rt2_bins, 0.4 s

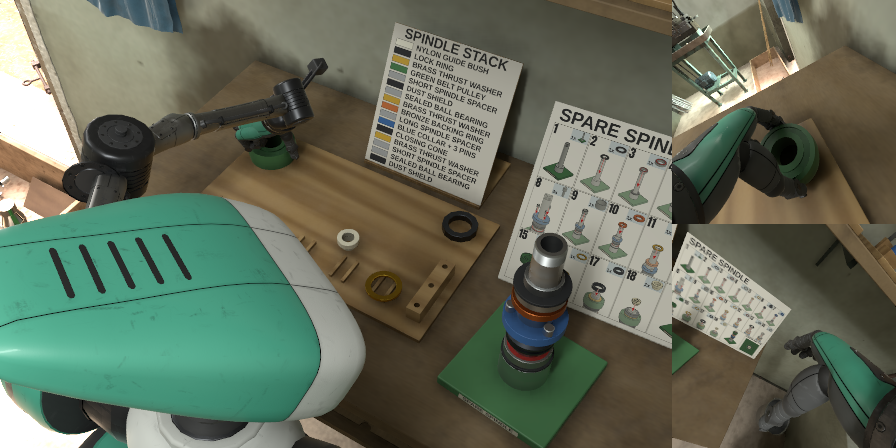R 467 -406 404, 2 0 -100, 100 3 2, 96, tips 15 -12 123, 21 106 124, 4 106 125, -13 107 122, -28 104 102. L 632 484 33, 22 4 -98, 11 -99 -2, 82, tips 16 3 124, 24 -94 125, 6 -95 125, -10 -41 58, -21 -40 52. Base. Camera -149 -341 1050, 51 44 -74, 61 -79 -5

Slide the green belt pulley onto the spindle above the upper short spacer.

0 128 128 128 128 128 128 0 128 128 128 128 128 128 128 128 128 128 128 128 128 128 128 131 115 156 128 128 128 76 128 128 128 128 128 128 128 128 128 127 127 127 128 127 127 128 128 128
